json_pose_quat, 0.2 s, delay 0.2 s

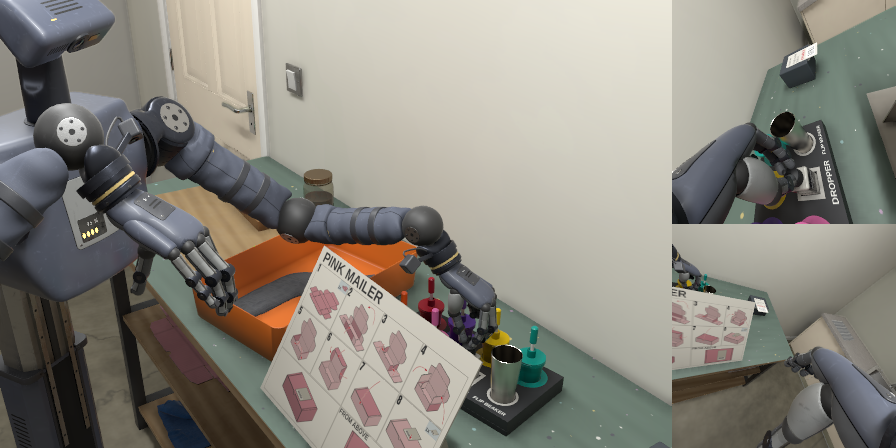R 459 -200 1321, 0 0 -100, 97 26 0, 96, tips 15 -12 123, 21 106 124, 4 106 125, -13 107 122, -28 104 102. L 671 300 1003, 1 -4 -100, -100 1 -1, 5, tips 15 -36 124, 24 -57 125, 6 -56 125, -10 -40 66, -21 -39 60. Base. Camera 982 -782 1783, -42 79 -44, 89 46 -2
{"right": {"position": [0.459, -0.200, 1.321], "rotation": [0.000, 0.610, 0.793, 0.001], "gripper": 0.096, "thumb": [0.015, -0.012, 0.123], "index": [0.021, 0.106, 0.124], "middle": [0.004, 0.106, 0.125], "ring": [-0.013, 0.107, 0.122], "little": [-0.028, 0.104, 0.102]}, "left": {"position": [0.671, 0.300, 1.003], "rotation": [0.010, 0.704, -0.710, 0.019], "gripper": 0.005, "thumb": [0.015, -0.036, 0.124], "index": [0.024, -0.057, 0.125], "middle": [0.006, -0.056, 0.125], "ring": [-0.010, -0.040, 0.066], "little": [-0.021, -0.039, 0.060]}, "base": [0.000, 0.000, 0.000]}

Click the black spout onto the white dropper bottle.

{"left": {"position": [0.671, 0.301, 0.989], "rotation": [0.011, 0.704, -0.710, 0.018], "gripper": 0.006, "thumb": [0.015, -0.037, 0.124], "index": [0.023, -0.056, 0.125], "middle": [0.006, -0.057, 0.126], "little": [-0.021, -0.039, 0.059]}}
